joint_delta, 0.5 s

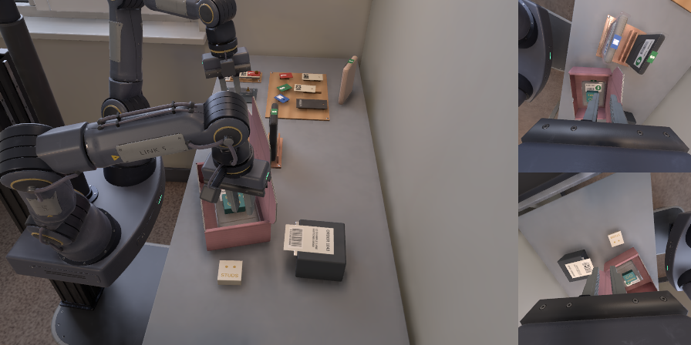R joints 5 21 24 66 -22 95 -67, 493 -220 263, 7 11 -99, -99 15 -5, 19. L joints -14 5 12 90 -16 84 -44, 398 142 259, 14 -12 -98, 94 34 9, 19. Torso joints 385. Base. Camera 612 -760 876, -11 72 -69, 99 16 0

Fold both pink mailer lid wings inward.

R403638548317450576316500 L523541481395481558439500 B500500500
